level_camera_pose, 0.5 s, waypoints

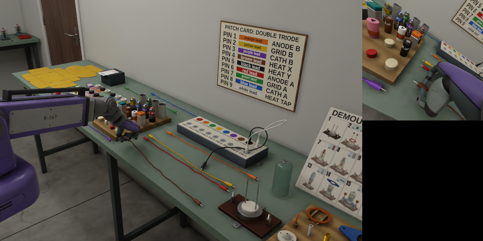R -220 682 1215, -12 99 7, 80 5 60, 0, tips 18 37 104, 19 58 104, 7 33 70, -8 28 64, -17 31 56. Base. Camera 708, 0 43 90, 100 -1 0
R445671554488599507580505560000t500500500i500500500m500500500r500500500l500500500 B500500500

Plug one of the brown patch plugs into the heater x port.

R462656556499599512581494558000t501506497i502495497r500500501
